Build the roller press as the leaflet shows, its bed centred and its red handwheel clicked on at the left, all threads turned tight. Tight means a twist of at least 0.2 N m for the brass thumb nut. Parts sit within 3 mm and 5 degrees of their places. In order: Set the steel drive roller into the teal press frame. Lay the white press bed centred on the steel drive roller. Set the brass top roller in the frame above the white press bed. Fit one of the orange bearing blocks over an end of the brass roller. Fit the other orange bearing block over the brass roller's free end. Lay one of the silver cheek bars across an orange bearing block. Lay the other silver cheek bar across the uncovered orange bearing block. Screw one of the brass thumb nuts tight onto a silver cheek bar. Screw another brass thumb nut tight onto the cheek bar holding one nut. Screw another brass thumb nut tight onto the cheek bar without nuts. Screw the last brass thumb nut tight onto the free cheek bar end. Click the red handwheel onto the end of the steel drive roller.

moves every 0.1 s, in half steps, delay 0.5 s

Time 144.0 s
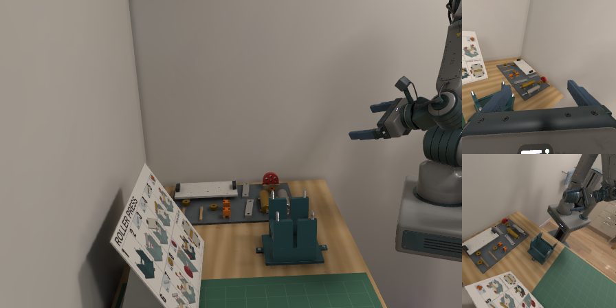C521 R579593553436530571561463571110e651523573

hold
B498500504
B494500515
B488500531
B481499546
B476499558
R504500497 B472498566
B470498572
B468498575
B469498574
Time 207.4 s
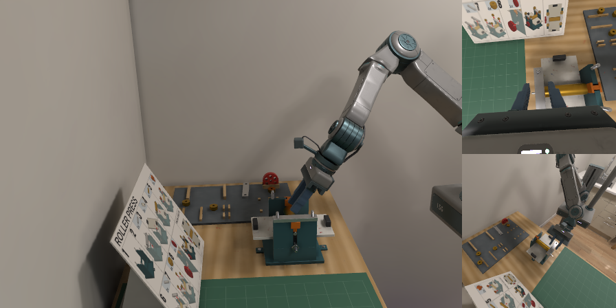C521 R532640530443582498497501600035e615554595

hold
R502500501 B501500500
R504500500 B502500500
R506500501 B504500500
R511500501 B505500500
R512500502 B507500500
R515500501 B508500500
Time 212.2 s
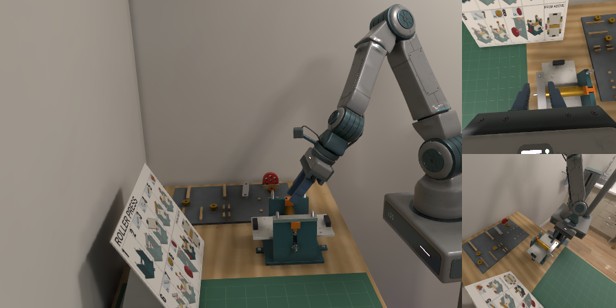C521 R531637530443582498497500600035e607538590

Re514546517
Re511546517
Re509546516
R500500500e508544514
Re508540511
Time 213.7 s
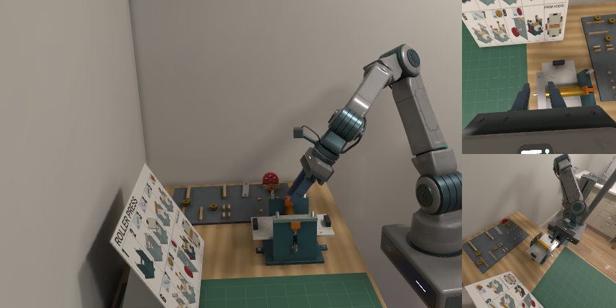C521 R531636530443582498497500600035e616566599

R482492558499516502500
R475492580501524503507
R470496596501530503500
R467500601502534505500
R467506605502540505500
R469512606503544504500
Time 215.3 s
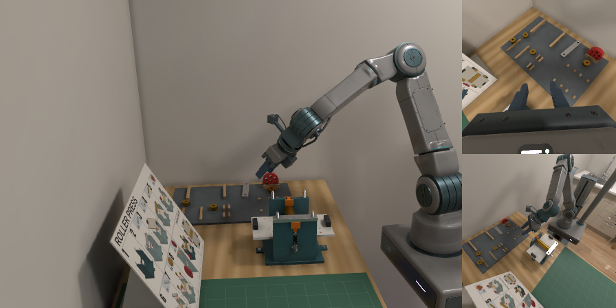C521 R513642588455577545571500570042e613565596

R478548590506540501500e437558527
R477550588504536500500e442562527
R478548582504532500500e446560523
R480546574504528500500e453556520
R486534554502520501500e467544514
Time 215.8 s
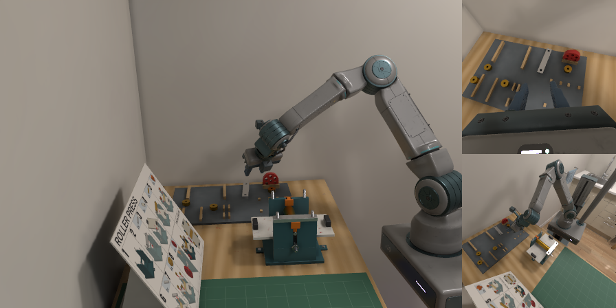C521 R507653614480574564595500530042e595577603

R492522535502512501500
R496508516
hold
R500500500500500500500
hold
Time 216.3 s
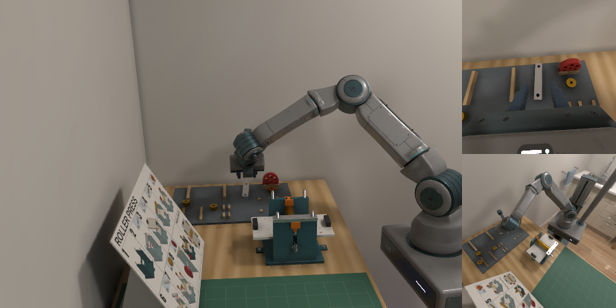C521 R502665634499571570600500502042e583590608

R500502500
R500510504
R501522510
R503536515
R503544520500502500500
R501546519
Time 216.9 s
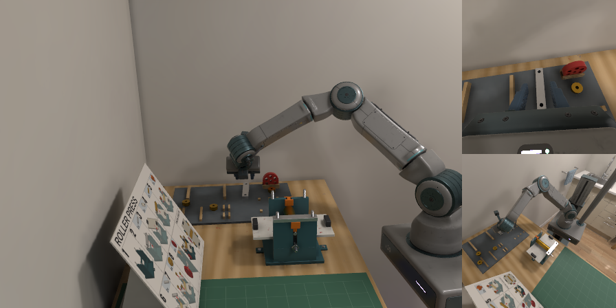C521 R501668639503571571600500496042e581594609

R499542518
R501530514
R500522509
R500510504
hold
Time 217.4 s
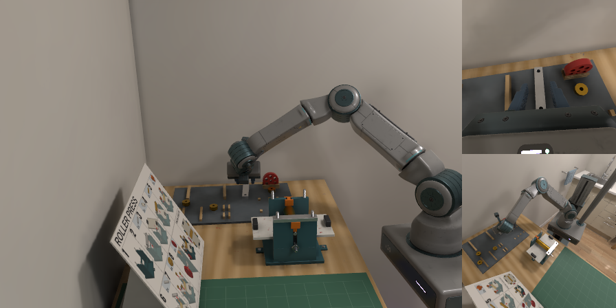C521 R501676643503571571600500495042e579598611

hold
R500500500500500500468
hold
hold
hold
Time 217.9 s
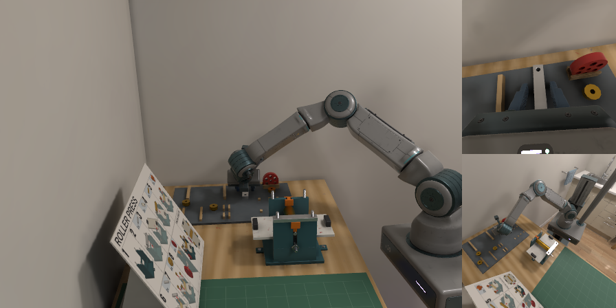C521 R501682645503571571600500495042e578601613

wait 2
R501484498
R501464498500498500500e515484501
R500432496500486500500
R500410491500472500500
R505398473500462500500
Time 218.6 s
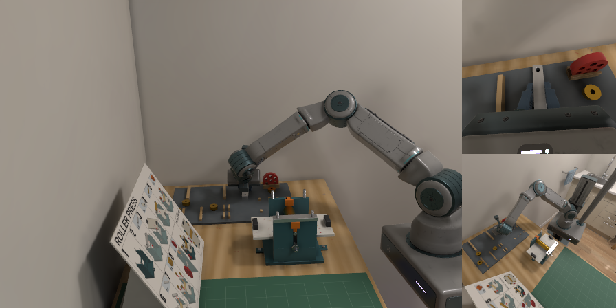C521 R501682645503571571600500495021e578601613

R512400457500456500500
R520410438499450502500e591418479
R526424423499444502500e600422475
R531442410500438500500e603428465
R534456400500432500500e605434459
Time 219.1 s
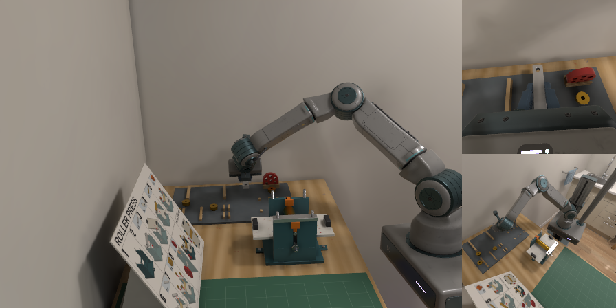C521 R501667644494571571600500509021e588589611

R538468393498430499500e604444457
R540478390498430499500e599454456
R541488388500432500500e591470468
R543492389500436500500e583488495
R545496390498440499500
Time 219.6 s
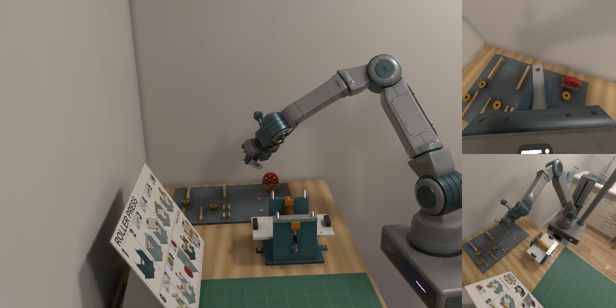C521 R507646624460570558582500557021e614568602

R545496390498446499500
R545498393497454501500
R542500402497460501500
R531500426498470499500
R520500452498482499500
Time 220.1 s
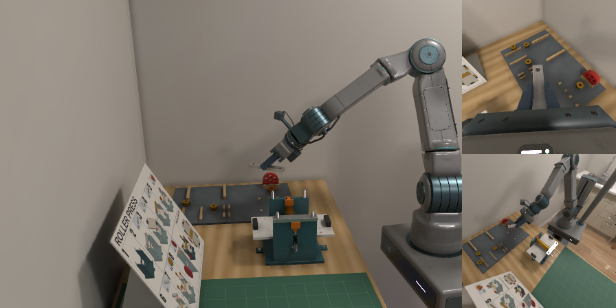C521 R518642598435571529540499592021e633561595

R509498475499492502500
hold
hold
R497500501498500499500
hold
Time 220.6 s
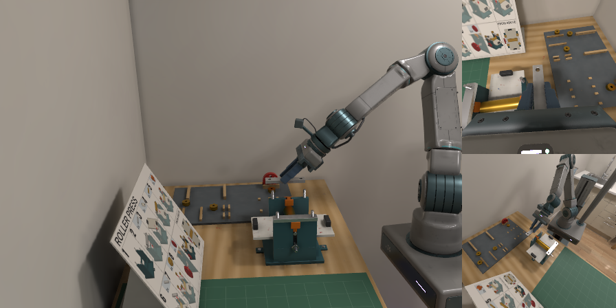C521 R529642571430571500499499600021e645567606

R500500500500500500500
hold
hold
hold
R500500496
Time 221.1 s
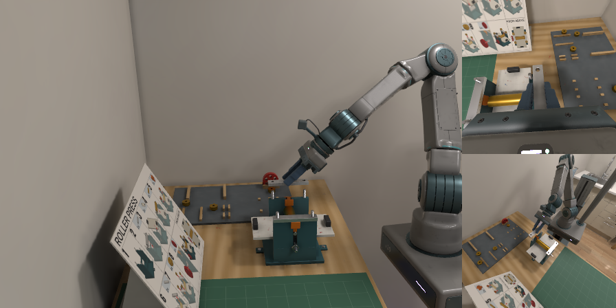C521 R530642569429571498497500600021e645567607

R500500491
R500500488
R500502488
R500502488
R500502488
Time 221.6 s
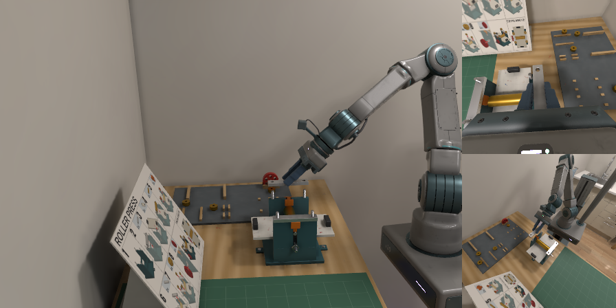C521 R530642569429571498497500600021e645567606

R500500488
R501500489
R500504491
R500508496
R500512500
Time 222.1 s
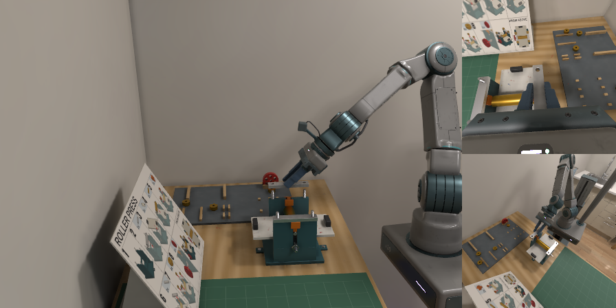C521 R530643566429571498497500600021e644566605

R502512501e497494489
R500512500e495494488
R500510500e495494488
R500510500e496496491
R500512500e494496490
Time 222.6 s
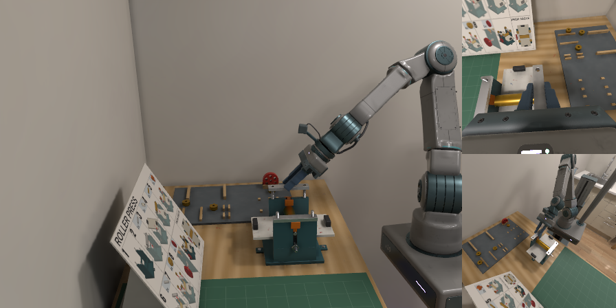C521 R530644564429571498497500600021e642565602

R500512500e494496490
R500510500e494494490
R500512500e494494490
R500512500e494496490
R500512500e494496490
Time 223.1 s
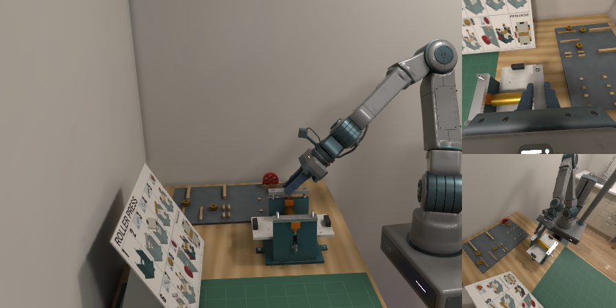C521 R530647564429571498497500600021e641563599

R500508500e495496493
hold
hold
R500500500500500500514
hold
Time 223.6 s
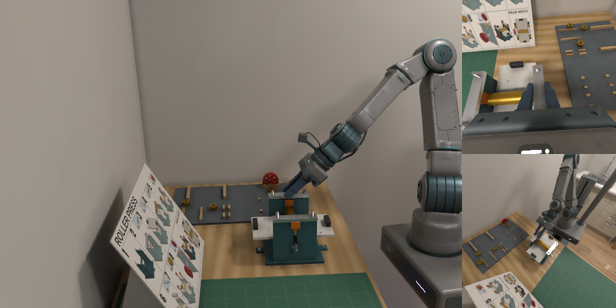C521 R530650564429571498497500600021e639562597

hold
hold
hold
hold
R500486500
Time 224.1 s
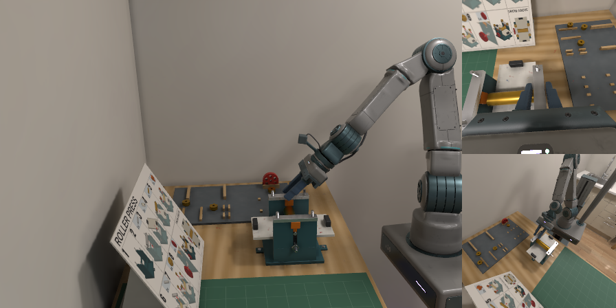C521 R530651564429571498497500600035e639561596

R499468502501498498500
R494450506500498496500
R483442514499498493511
R459456530501494487500
R435476549501490482500
R422498560502490476500
R421512561502488471500
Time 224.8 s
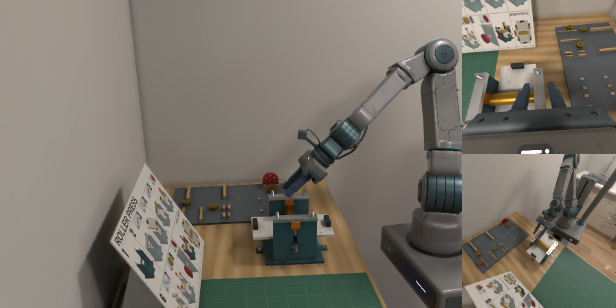C521 R529645564430572498496500600035e642563600

R422522560503486470500
R422528562506486469500
R426530560507486467500
R429534559507486467500
R428540561508486468500
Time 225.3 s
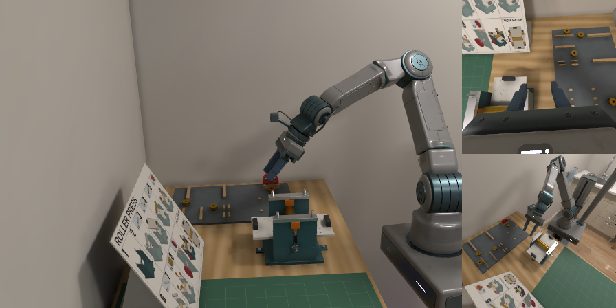C521 R513640577445583493489500599046e625576617

R428544561509486471500
R430548557510488474500
R432552558509488475500
R436558554510490478500
R444560547508492482500
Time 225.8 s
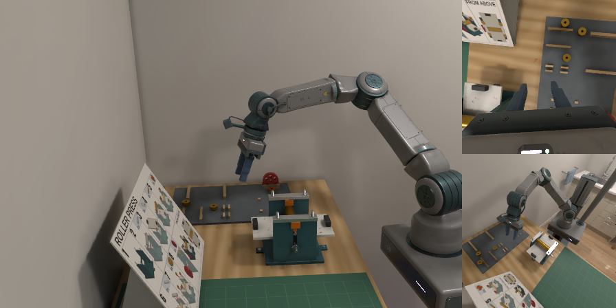C521 R495648591471595492477501597046e601590621

R463546534507496488500
R479532522506498494500
R491514513
hold
hold
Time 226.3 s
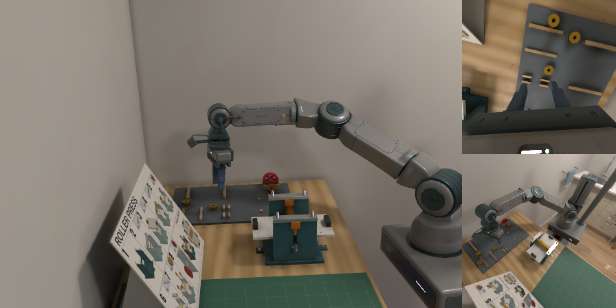C521 R476664606498600497465502594046e566613607

hold
hold
R500510500
R500522500500502500500
R501538503499504502500
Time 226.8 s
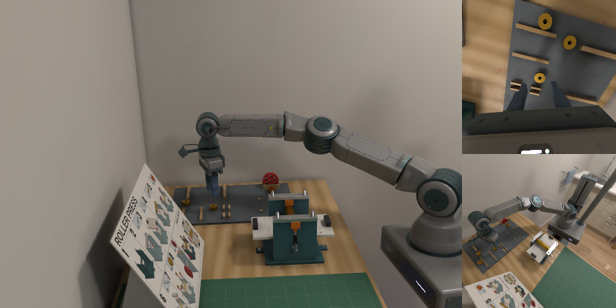C521 R474668609501600500464500593046e561618603

R501546503499504502500
R501546503
R500542500
R500532500
R500522500
R498510499
